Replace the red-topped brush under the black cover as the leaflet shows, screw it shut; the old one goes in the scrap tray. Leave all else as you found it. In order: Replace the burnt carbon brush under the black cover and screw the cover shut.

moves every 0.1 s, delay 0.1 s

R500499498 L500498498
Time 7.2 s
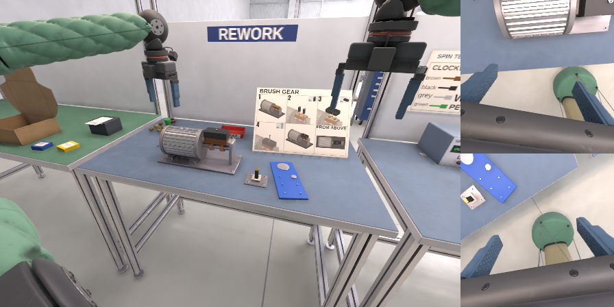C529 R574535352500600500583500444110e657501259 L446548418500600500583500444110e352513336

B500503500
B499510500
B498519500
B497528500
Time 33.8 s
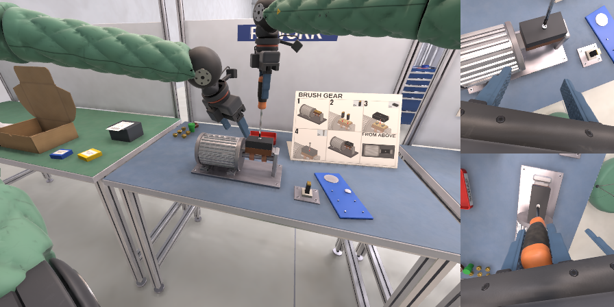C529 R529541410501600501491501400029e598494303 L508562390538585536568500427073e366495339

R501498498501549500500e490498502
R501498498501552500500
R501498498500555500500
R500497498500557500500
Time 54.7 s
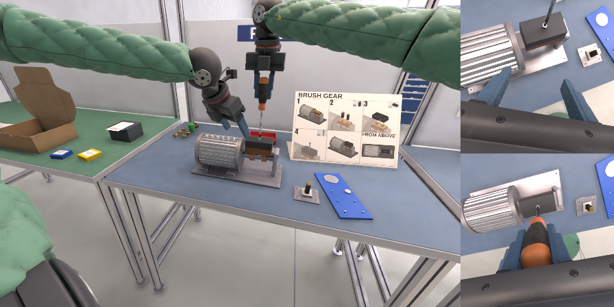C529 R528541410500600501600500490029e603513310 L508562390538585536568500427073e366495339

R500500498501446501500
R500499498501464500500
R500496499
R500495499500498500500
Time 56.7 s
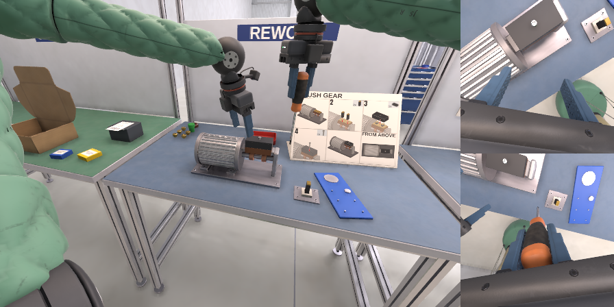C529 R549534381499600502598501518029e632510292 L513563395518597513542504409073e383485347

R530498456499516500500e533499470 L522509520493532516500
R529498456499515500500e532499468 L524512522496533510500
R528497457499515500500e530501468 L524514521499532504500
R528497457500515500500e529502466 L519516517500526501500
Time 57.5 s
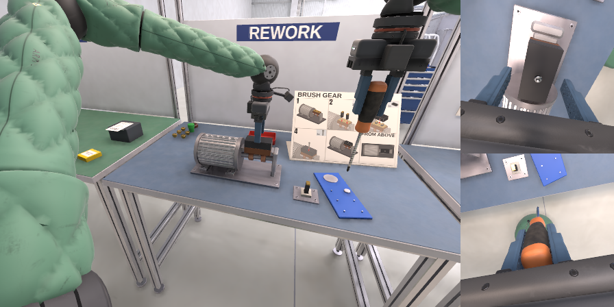C529 R575534342500600501595500469029e662508255 L528578410500600500472500404073e413488367

R529498458499514500500e523504460 L500512499501500500460
R528498460500514500500e521506461 L499507499500500500460
R524498466500512500500e517506467 L500501498500500500460
R516498476499509500500e511505478 L500498499500500500460
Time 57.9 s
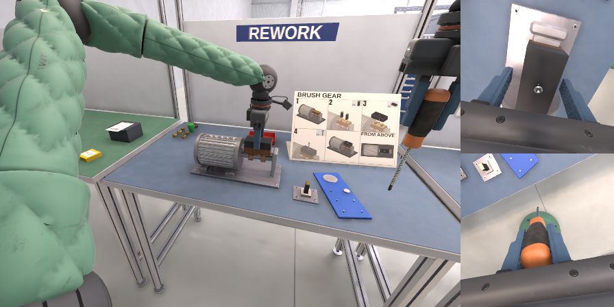C529 R586534328500600501588500453029e669509241 L528582410500600500472500404059e413489369

R509498485499505500500e506504488 L500498499500500500460
R505499493500502500500 L500499500500500500490
L500498500501500500490
R500499499 L500498500501500500490
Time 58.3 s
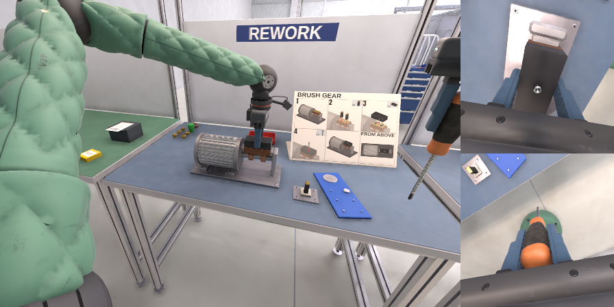C529 R589534323500600501585500447029e673509233 L528582410500600500472500404048e413489369

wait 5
R500499499
hold
hold
hold
L500492500
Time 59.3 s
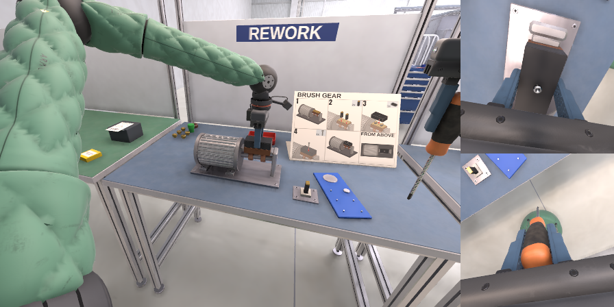C529 R589534323500600501585500447029e673509233 L528582410500600499472499404048e413489369

L500484500
L501477499
L500474495
L498478484
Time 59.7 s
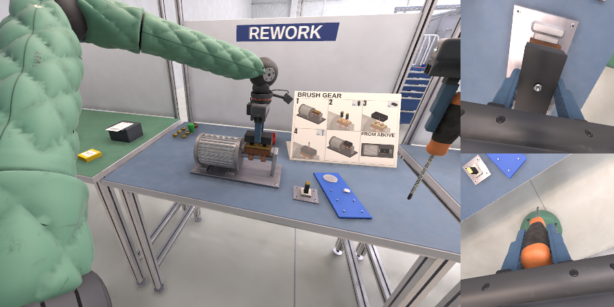C529 R589534323500600501585500447029e673509233 L528576410500600500472500404048e413488367

L496486472
L493495459
L491501451
L491508449
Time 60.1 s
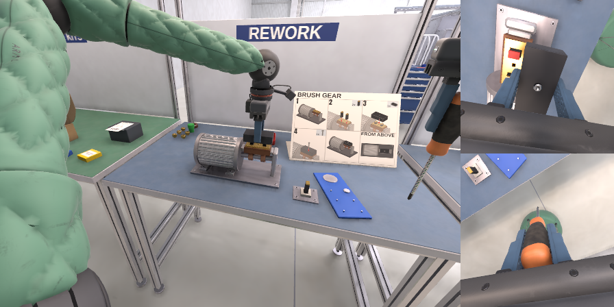C529 R589534323500600501585500447029e673509233 L525572397500600501472501404048e408484363

L492515451
R501499499 L494528462
L496542473
L498550486
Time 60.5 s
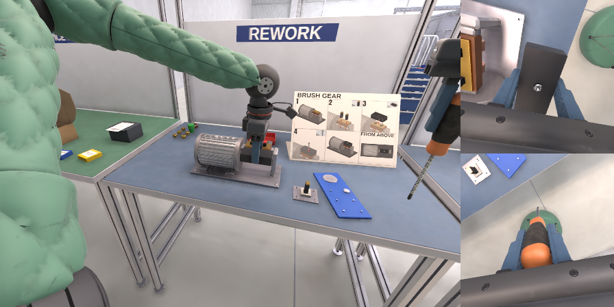C529 R589534323500600501585500447029e673509234 L522585378500600501472500404048e405485362

L499551495
L499546498
L500540498
L500527498
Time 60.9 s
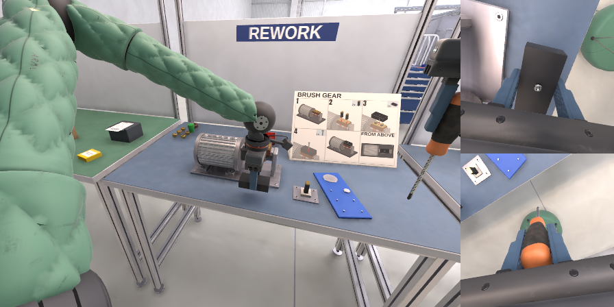C529 R589534323500600500585500447029e673509233 L522606377500600500472500404048e411490368

L500518498
L500511499
L500509499
hold
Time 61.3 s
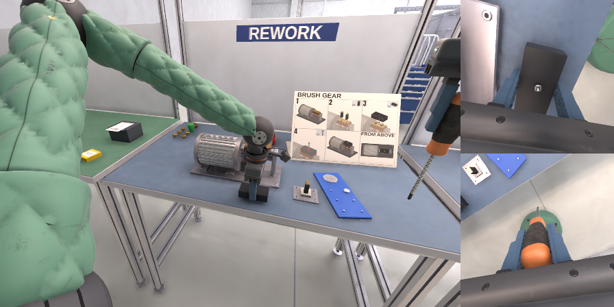C529 R589534323500600501585500447029e673509233 L522612377500600500472500404048e413492371

L500500499
hold
hold
L500499499500500500522
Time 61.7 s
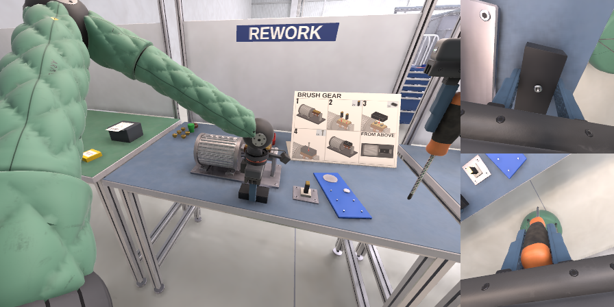C529 R589534323500600501585500447029e673509233 L522613377500600500472500404048e413492371

hold
hold
hold
L500495499
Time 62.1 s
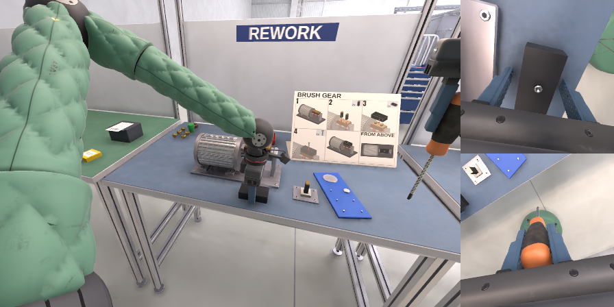C529 R589534323500600501585500447029e673509233 L522613377500600500472500404070e413492371

L500489498
L500478498
L500465499
L500455499
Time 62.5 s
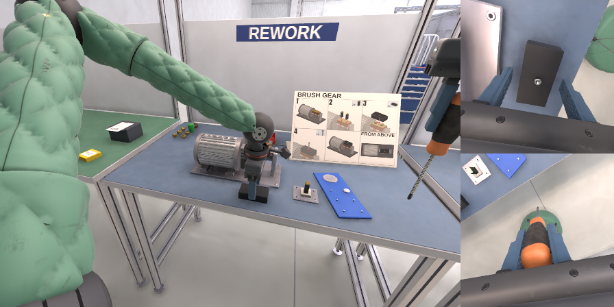C529 R589534323500600501585500447029e672509233 L522605377500600500472500404070e410489368

L501449498
L501447500
L502447502
L505452511500500501493e501493495
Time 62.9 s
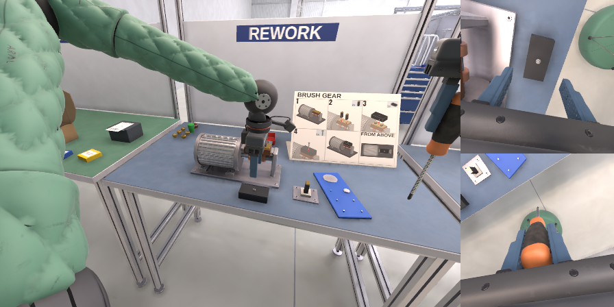C529 R589534323500600501585500447029e673509233 L522583378500600500472500404070e404484361

L509459524e509495501
L513472536500500500486
L517485544
L517495545500500500493
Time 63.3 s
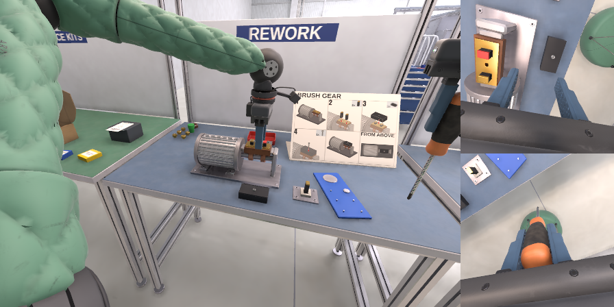C529 R589535323500600501585500447029e673509234 L527570393500600500471500404055e408483362

L516498542
L512499533501500500497
L508499521
L504498511
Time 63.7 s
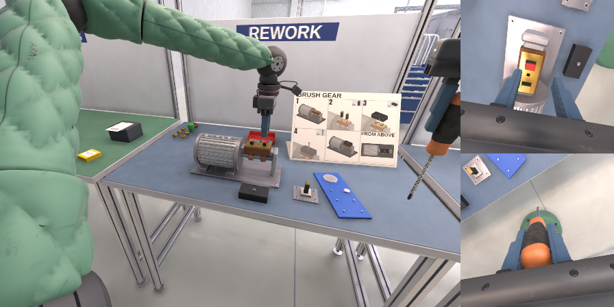C529 R589535323500600501585500447029e672509233 L532570406500600499471499404045e415484365

L502498503
hold
hold
hold
hold
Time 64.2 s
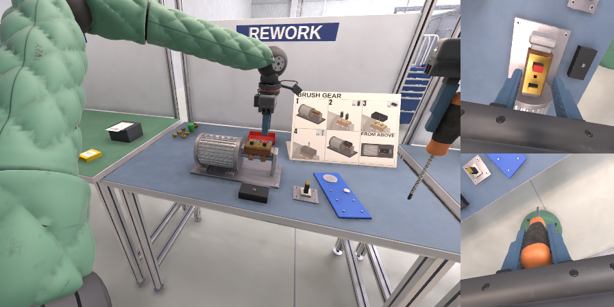C529 R589534323500600501585500447029e672509233 L533570409500600500471500404045e417484366

L500505498500500500495
L500512497500500500491
L499518498
L499520498
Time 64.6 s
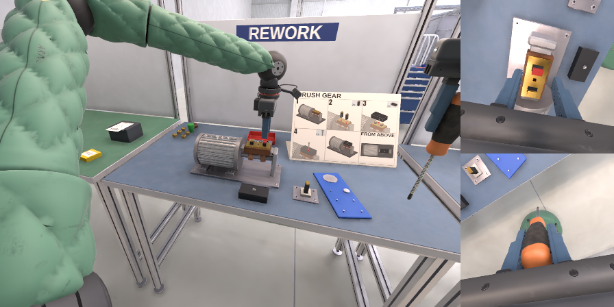C529 R589534323500600501585500447029e672509233 L533575408500600500471500404036e417485368

L500519498
L500514498
L500506498
hold
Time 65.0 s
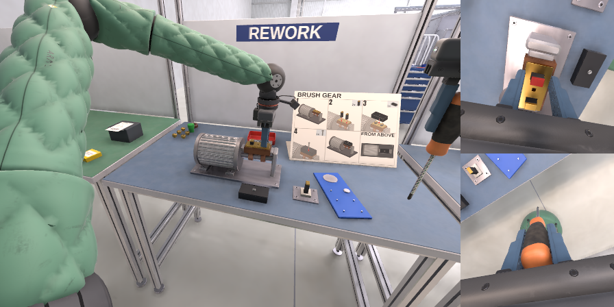C529 R589534323500600501585500447029e672509233 L533582408500600500471500404036e418487369

hold
L500498499500500500464
hold
hold
hold
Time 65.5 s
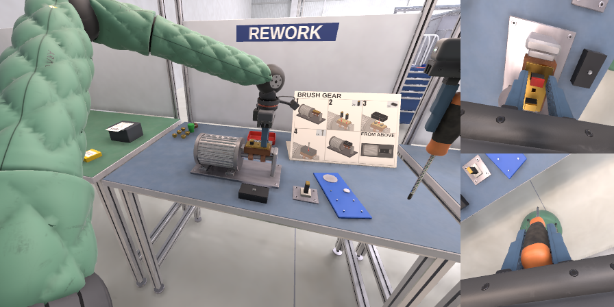C529 R589534323500600501585500447029e672509233 L533582408500600500471500404017e418487369

hold
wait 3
L500493498
L500487498
L501482499
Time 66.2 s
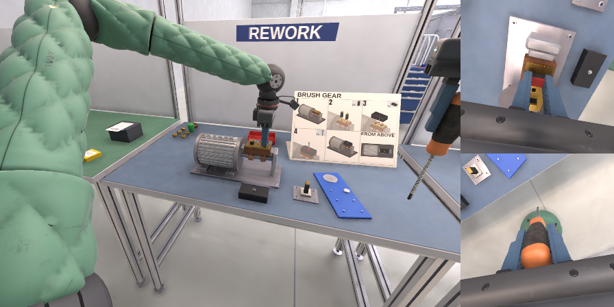C529 R589534323500600501585500447029e672509233 L533581408500600500471500404017e418487369

L500478499
L500474498
L500474500
L501477508
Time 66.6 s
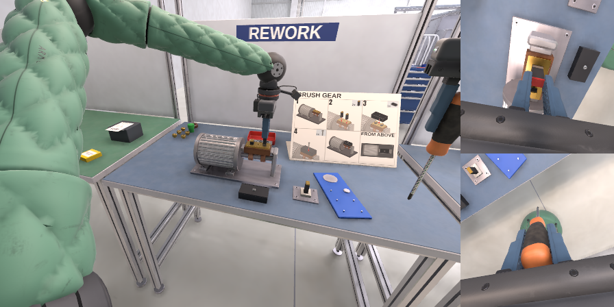C529 R589534323500600501585500447029e672509233 L533571408500600500472500404017e416484366

L502482518
L502490531
L502496542
L503500548
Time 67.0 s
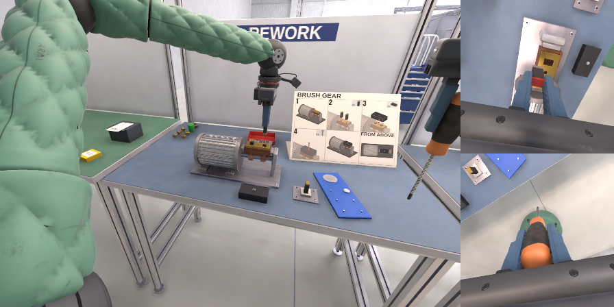C529 R589534323500600501585500447029e672509233 L534566419500600499471500404017e421485369

L503502548
L502506548
L502510547
L502516545
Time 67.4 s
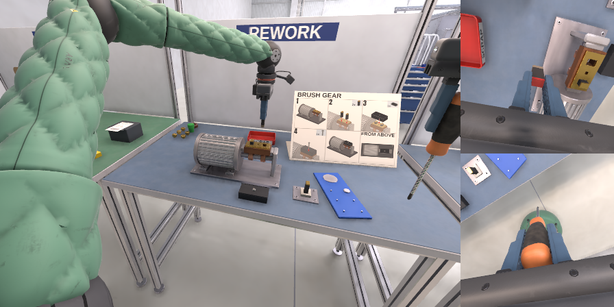C529 R589534323500600501585500447029e672509233 L534567438500600499471499404017e427489373

L503521544
L503524542
L502526540
L502527540
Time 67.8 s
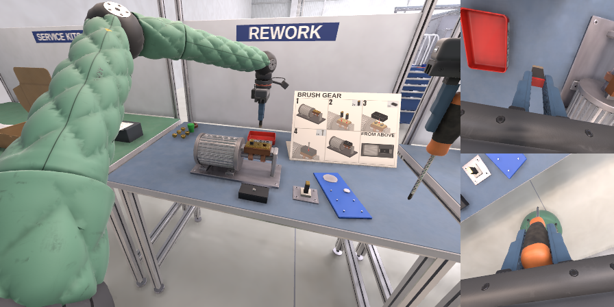C529 R589534323500600501585500447029e672509233 L536578459500600499471499404017e439500381

L503527540
L502525537
L501522532
L501515522
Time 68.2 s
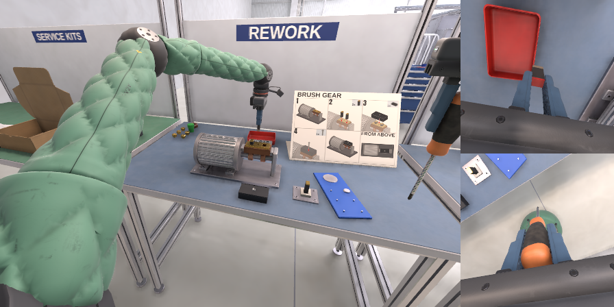C529 R589534323500600501585500447029e672509232 L536590476500600499471499404017e450511387

L501508512
L501502504
hold
hold
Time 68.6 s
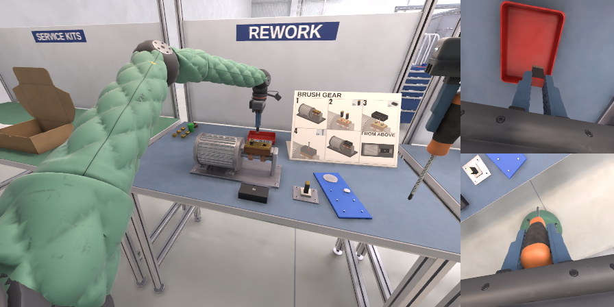C529 R589534322500600501585500447029e672509232 L537594482500600500471500404017e452514388

hold
L500503499
L499508500
L498512500
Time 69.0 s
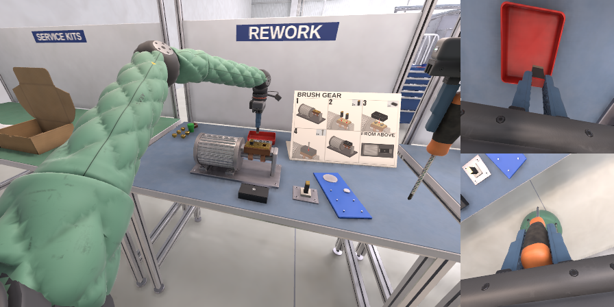C529 R589534323500600501585500447029e672509233 L537594482500600500471500404017e453514388

L499514499
L500514499
L500513499
L500510499
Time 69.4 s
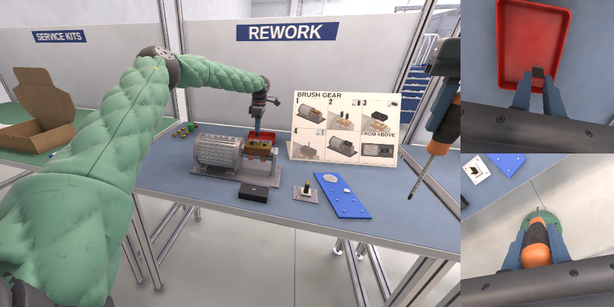C529 R589534323500600501585500447029e672509232 L536601482500600500471500404017e453517389

L500508498500500500519
L500504498
hold
hold
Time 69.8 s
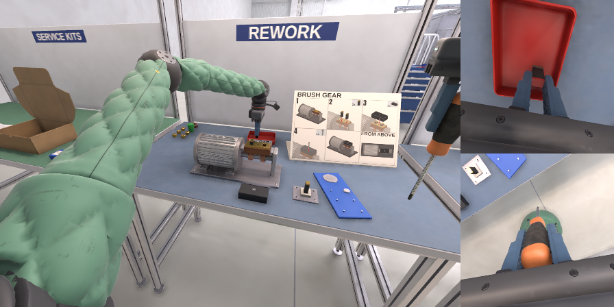C529 R589534323500600501585500447029e672509233 L536605483500600500471500404017e453519390

hold
hold
hold
hold
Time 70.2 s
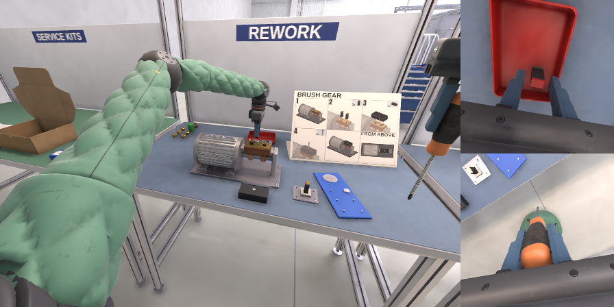C529 R589534323500600501585500447029e672509233 L536606483500600499471500404036e453519390

hold
hold
hold
hold
L500492499
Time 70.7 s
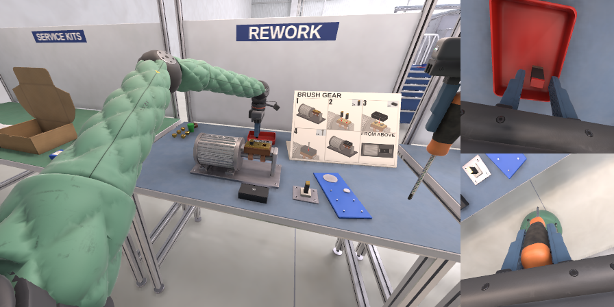C529 R589534323500600501585500447029e672509233 L536605482500600500471500404036e453519390

L500483498
L500469496
L501459491e509487495
L505457479
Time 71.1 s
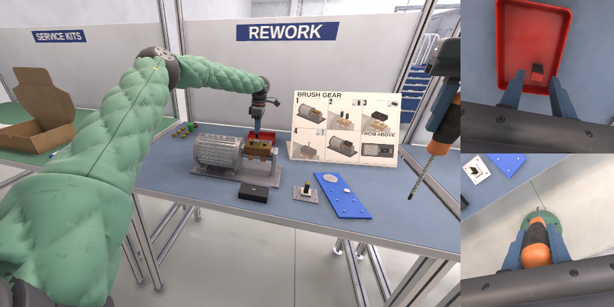C529 R589534322500600501585500447029e672509232 L536599482500600500471500404036e452516389

L509460466
L511469457
L513477453
L513480450
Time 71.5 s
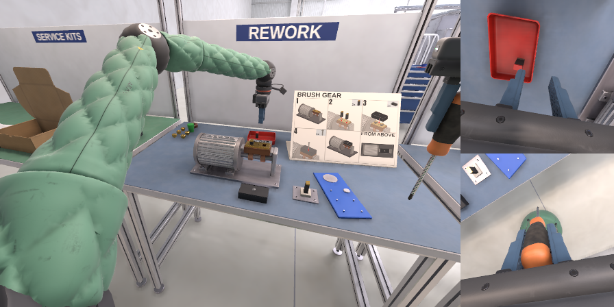C529 R589534323500600501585500447029e672509233 L540582467500600500471500404036e445501382

L513480450
L513481450e496491495
L514482448e494497498
L514486448e497497498
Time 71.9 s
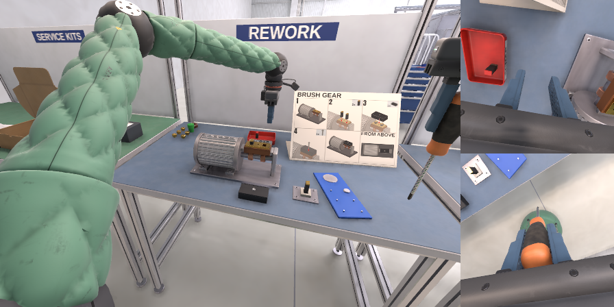C529 R589534323500600501585500447029e672509233 L546574446500600500471500404036e439494378

L514490447
L515494446
L515497446e504499500
L515498447e503507505
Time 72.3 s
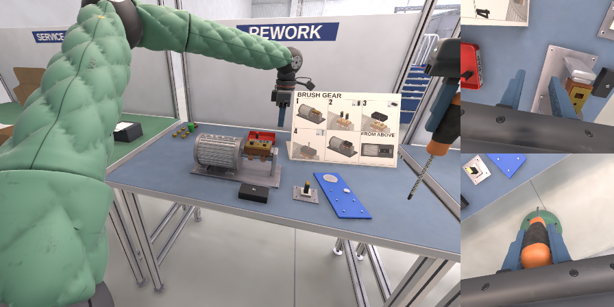C529 R589534323500600501585500447029e672509233 L552571424500600500471500404036e437490375

L514500446e507504503
L514505447e512498500
L514511449500500500503e516496500
L513520452e519499502
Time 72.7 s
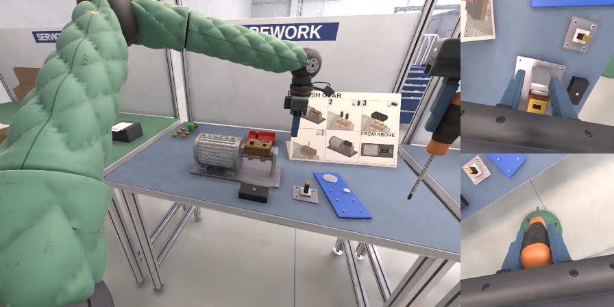C529 R589534323500600501585500447029e672509233 L559573401500600500472500404036e438488374

L512527455e519509508
L510531463e519515511
L508531469e520513510
L505522478
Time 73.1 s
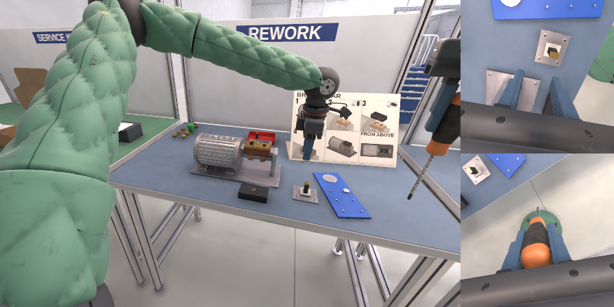C529 R589534323500600501585500447029e672509233 L563585384500600501472500404039e444490377

L502512486
L501505492
hold
hold
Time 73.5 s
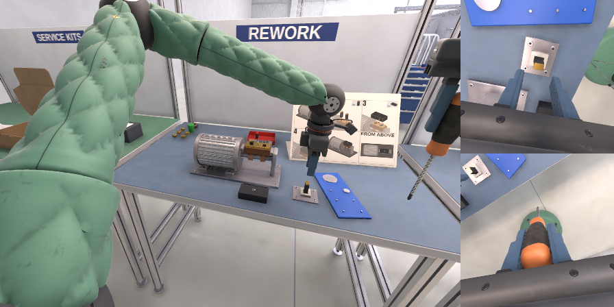C529 R589535323500600501585500447029e672509233 L565591378500600500472500404039e446491377

hold
hold
hold
L499499500
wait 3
L499503499500499500500
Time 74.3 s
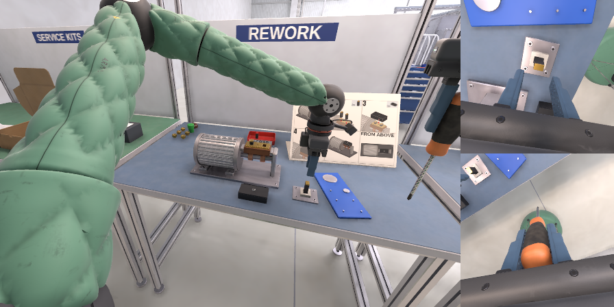C529 R589535323500600501585500447029e672509233 L565591379500600500472500404039e446491377

L499508498500498500500
L500514497500498500500
L500519497500498500500
L499520498500498500500
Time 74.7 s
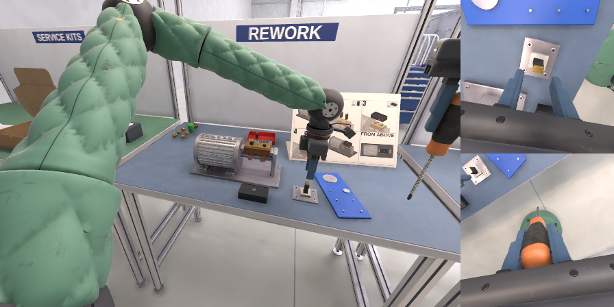C529 R589535323500600501585500447029e672509233 L565596378500600500474500403039e448493378

L499517499
L500513499
L499510499
L499505499
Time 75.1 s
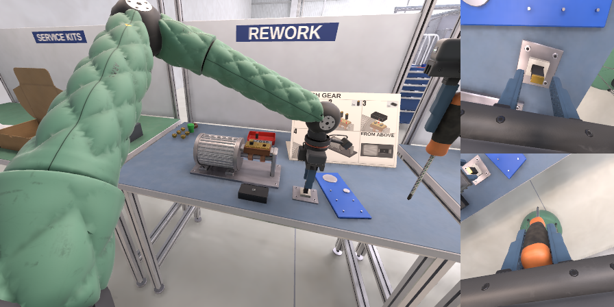C529 R589535323500600501585500447029e672509233 L565604378500600500475500403039e449495379

hold
hold
L500498499500500500461
hold
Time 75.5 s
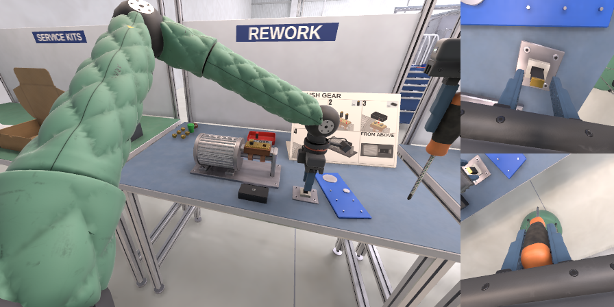C529 R589535323500600501585500447029e672509233 L565604378500600500475500403039e450495380

hold
hold
hold
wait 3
L499492500
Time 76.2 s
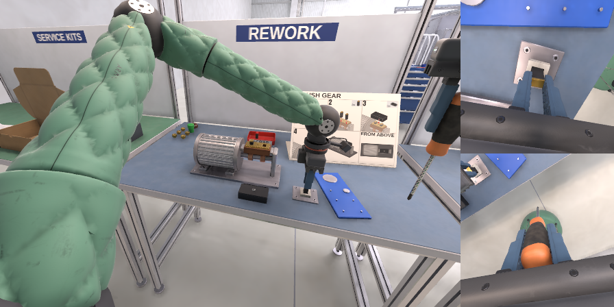C529 R589535323500600501585500447029e672509233 L565604378500600500475500403017e450495380

L499485500
L499475499
L499466499
L500455499
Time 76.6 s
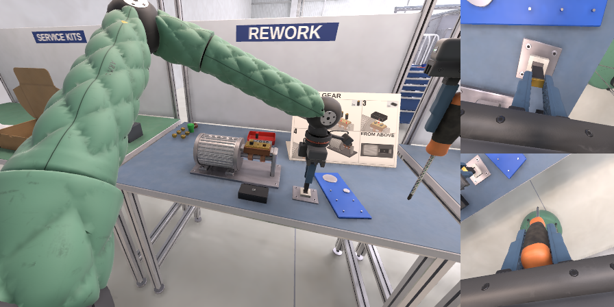C529 R589535323500600501585500447029e672509233 L564595378500600500475500403017e447491377

L500449499e494490493
L498447500e492493495
L494447503e487505502
L484456514e480511505
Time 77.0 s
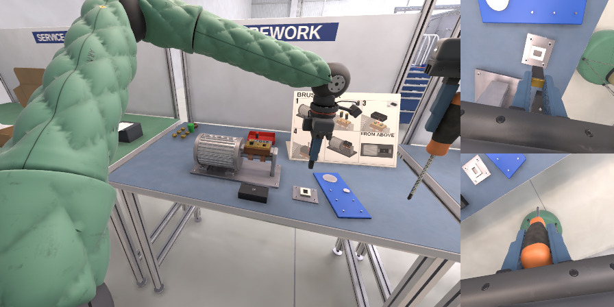C529 R589535323500600501585500447029e672509233 L564575379500600500475500403017e442487374

L473471525500501500500e475511503
L465483532e471512502
L461493535500501500500e470516503
L461498535500501500500e472517504
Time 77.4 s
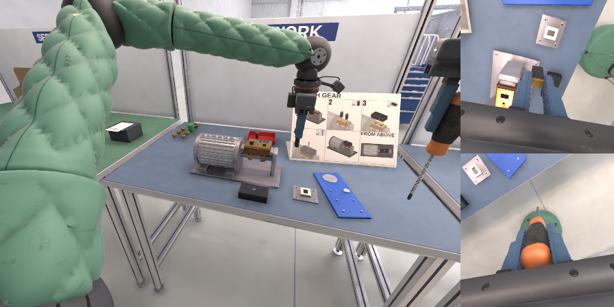C529 R589534323500600501585500447029e672509233 L552564390500600500474500403017e429490374

L462499535500501501500e474514502
L466500531501501501500e480507498
L471502526e485507499
L481508516501501500500e493509503
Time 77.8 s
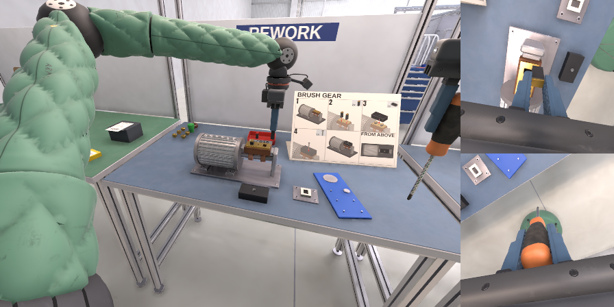C529 R589535323500600501585500447029e673509233 L535565406500600500473500404017e413496373

L491514507
L497516501
L500513499
L501507498
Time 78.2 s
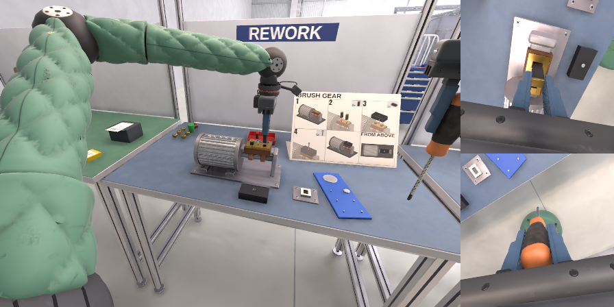C529 R589535323500600501585500447029e673509233 L533572408500600500472500404017e411499374

L500501498
hold
hold
hold
hold
